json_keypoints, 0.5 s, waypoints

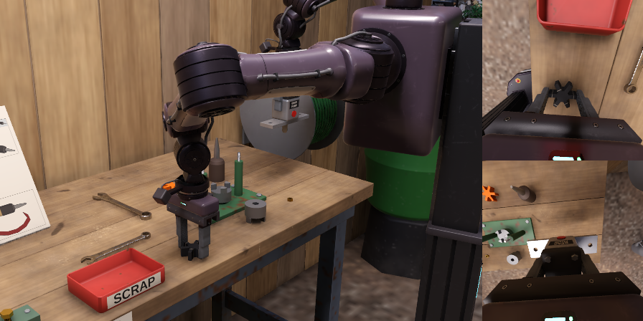R 375 -192 228, 0 0 -100, -27 -96 0, 56. L 380 284 19, 0 0 -100, 96 -27 0, 54. Base. Camera -168 1164 578, 42 -84 -33, -89 -45 1
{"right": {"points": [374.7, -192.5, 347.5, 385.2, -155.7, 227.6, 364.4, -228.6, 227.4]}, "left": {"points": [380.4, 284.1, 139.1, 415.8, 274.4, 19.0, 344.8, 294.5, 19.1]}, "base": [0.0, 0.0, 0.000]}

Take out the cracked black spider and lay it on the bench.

{"right": {"points": [374.3, -192.0, 350.7, 383.5, -160.1, 230.7, 365.5, -223.4, 230.6]}, "left": {"points": [380.0, 284.5, 138.4, 422.0, 272.8, 18.3, 337.6, 296.7, 18.5]}, "base": [0.0, 0.1, 0.000]}
